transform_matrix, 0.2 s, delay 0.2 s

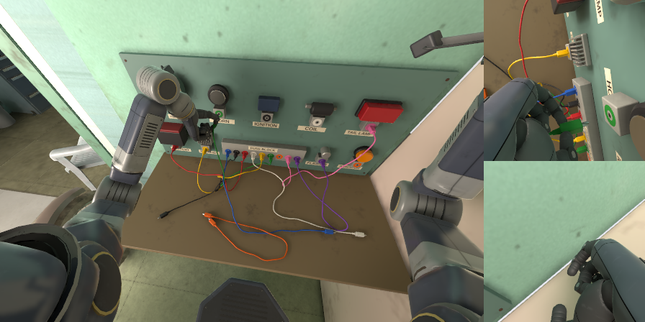R 543 -385 567, 58 -58 -57, 63 -13 77, 25, tips 17 20 106, 16 75 107, 6 44 74, -10 40 66, -21 39 59. L 565 163 285, 52 -71 -47, 4 -53 85, 3, tips 18 -34 107, 18 -57 109, 7 -46 62, -10 -44 55, -23 -42 50. Base. Camera 111 11 655, 64 9 -76, 15 -99 0
right matrix: 0.517 0.627 0.582 0.543 0.806 -0.128 -0.578 -0.385 -0.288 0.768 -0.571 0.567; gripper: 0.025; thumb: 0.017 0.020 0.106; index: 0.016 0.075 0.107; middle: 0.006 0.044 0.074; ring: -0.010 0.040 0.066; little: -0.021 0.039 0.059
left matrix: 0.856 0.039 0.515 0.565 0.454 -0.532 -0.714 0.163 0.247 0.846 -0.473 0.285; gripper: 0.003; thumb: 0.018 -0.034 0.107; index: 0.018 -0.057 0.109; middle: 0.007 -0.046 0.062; ring: -0.010 -0.044 0.055; little: -0.023 -0.042 0.050
base: 0.000 0.000 0.000

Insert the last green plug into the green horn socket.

right matrix: 0.517 0.627 0.582 0.544 0.806 -0.128 -0.578 -0.385 -0.289 0.768 -0.571 0.566; thumb: 0.017 0.019 0.106; middle: 0.006 0.044 0.075; ring: -0.010 0.040 0.065
left matrix: 0.859 0.065 0.508 0.594 0.462 -0.529 -0.712 0.163 0.223 0.846 -0.484 0.284; gripper: 0.000; thumb: 0.019 -0.048 0.098; index: 0.022 -0.040 0.098; middle: 0.007 -0.046 0.061; little: -0.022 -0.042 0.051
